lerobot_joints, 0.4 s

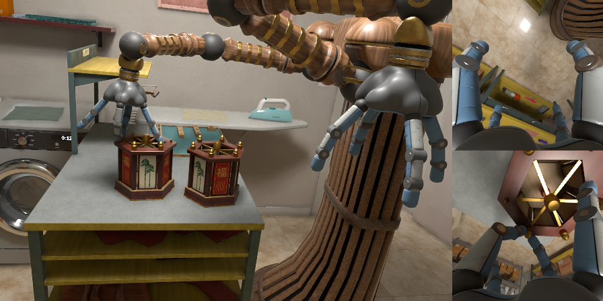R joints 1 95 -93 64 90 -84 -27, 792 156 193, 12 3 -99, 0 100 3, 11, tips 0 -16 178, 130 0 171, 0 15 177, -127 0 173. L joints 10 110 75 126 -115 -90 -49, 202 656 340, 0 0 -100, 0 -100 0, 195, tips 0 110 179, 110 0 179, 0 -110 179, -110 0 179. Torso joints 328. Base. Camera 511 1218 544, -6 -94 -33, -99 2 10
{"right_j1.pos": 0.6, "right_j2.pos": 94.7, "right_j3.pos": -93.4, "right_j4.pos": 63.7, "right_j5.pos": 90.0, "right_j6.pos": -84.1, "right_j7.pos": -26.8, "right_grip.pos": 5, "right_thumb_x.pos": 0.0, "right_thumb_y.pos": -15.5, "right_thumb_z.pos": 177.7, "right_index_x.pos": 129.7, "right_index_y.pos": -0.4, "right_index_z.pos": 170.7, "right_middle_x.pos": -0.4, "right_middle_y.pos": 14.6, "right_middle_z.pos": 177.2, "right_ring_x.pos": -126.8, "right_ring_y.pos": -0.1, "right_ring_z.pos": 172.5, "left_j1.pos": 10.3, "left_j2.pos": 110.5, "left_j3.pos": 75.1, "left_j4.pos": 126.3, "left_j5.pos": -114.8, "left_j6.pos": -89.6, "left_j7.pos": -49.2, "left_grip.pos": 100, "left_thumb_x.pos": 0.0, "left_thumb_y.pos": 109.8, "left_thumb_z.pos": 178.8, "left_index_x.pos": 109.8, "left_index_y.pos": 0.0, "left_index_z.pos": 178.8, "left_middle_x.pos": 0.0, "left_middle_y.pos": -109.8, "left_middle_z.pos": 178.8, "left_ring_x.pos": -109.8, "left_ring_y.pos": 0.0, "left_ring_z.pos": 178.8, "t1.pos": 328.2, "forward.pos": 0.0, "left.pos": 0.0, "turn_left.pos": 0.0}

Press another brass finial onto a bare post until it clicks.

{"right_j1.pos": 0.7, "right_j2.pos": 93.4, "right_j3.pos": -94.3, "right_j4.pos": 63.8, "right_j5.pos": 89.4, "right_j6.pos": -82.8, "right_j7.pos": -26.7, "right_grip.pos": 0, "right_thumb_x.pos": 0.0, "right_thumb_y.pos": 6.7, "right_thumb_z.pos": 163.6, "right_index_x.pos": 130.8, "right_index_y.pos": -0.4, "right_index_z.pos": 169.7, "right_middle_x.pos": 0.6, "right_middle_y.pos": -16.7, "right_middle_z.pos": 154.5, "right_ring_x.pos": -129.9, "right_ring_y.pos": -0.1, "right_ring_z.pos": 169.9, "left_j1.pos": 10.1, "left_j2.pos": 110.3, "left_j3.pos": 75.2, "left_j4.pos": 126.1, "left_j5.pos": -114.7, "left_j6.pos": -89.6, "left_j7.pos": -48.9, "left_grip.pos": 100, "left_thumb_x.pos": 0.0, "left_thumb_y.pos": 109.8, "left_thumb_z.pos": 178.8, "left_index_x.pos": 109.9, "left_index_y.pos": 0.0, "left_index_z.pos": 178.8, "left_middle_x.pos": 0.0, "left_middle_y.pos": -109.9, "left_middle_z.pos": 178.8, "left_ring_x.pos": -109.9, "left_ring_y.pos": 0.0, "left_ring_z.pos": 178.8, "t1.pos": 328.5, "forward.pos": -0.1, "left.pos": 0.0, "turn_left.pos": 0.0}
